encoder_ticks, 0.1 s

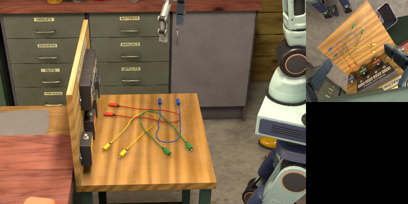R joints -18 3 8 90 0 87 26, 394 177 436, 0 0 -100, 0 100 0, 138. Torso joints 406. Base. Camera -93 1516 1043, 33 -79 -52, -92 -38 0
1841,2084,2141,3067,2043,3042,2348,138,406,0,0,2048

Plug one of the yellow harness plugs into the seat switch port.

1841,2084,2140,3059,2043,3049,2347,138,383,0,0,2048
